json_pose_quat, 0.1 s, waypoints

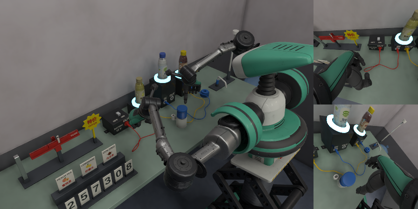R 440 12 196, 1 0 -100, 42 -91 0, 84, tips 15 -3 125, 21 96 125, 4 96 125, -13 97 122, -28 98 106. L 443 328 192, 6 -41 -91, -87 -47 16, 14, tips 17 -26 106, 17 -68 108, 7 -44 74, -10 -40 66, -22 -40 59. Base. Camera -330 953 1012, 60 -55 -58, -68 -73 -1
{"right": {"position": [0.440, 0.012, 0.196], "rotation": [0.000, -0.976, -0.216, -0.008], "gripper": 0.084, "thumb": [0.015, -0.003, 0.125], "index": [0.021, 0.096, 0.125], "middle": [0.004, 0.096, 0.125], "ring": [-0.013, 0.097, 0.122], "little": [-0.028, 0.098, 0.106]}, "left": {"position": [0.443, 0.328, 0.192], "rotation": [0.166, 0.848, -0.486, 0.128], "gripper": 0.014, "thumb": [0.017, -0.026, 0.106], "index": [0.017, -0.068, 0.108], "middle": [0.007, -0.044, 0.074], "ring": [-0.010, -0.040, 0.066], "little": [-0.022, -0.040, 0.059]}, "base": [0.000, 0.000, 0.000]}

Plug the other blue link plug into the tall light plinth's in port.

{"right": {"position": [0.402, -0.026, 0.220], "rotation": [0.000, -0.976, -0.216, -0.005], "gripper": 0.085, "index": [0.021, 0.097, 0.125], "middle": [0.003, 0.096, 0.125], "little": [-0.027, 0.098, 0.106]}, "left": {"position": [0.443, 0.328, 0.193], "rotation": [0.168, 0.849, -0.485, 0.128], "gripper": 0.015, "index": [0.017, -0.068, 0.107], "ring": [-0.010, -0.041, 0.066], "little": [-0.021, -0.040, 0.058]}}
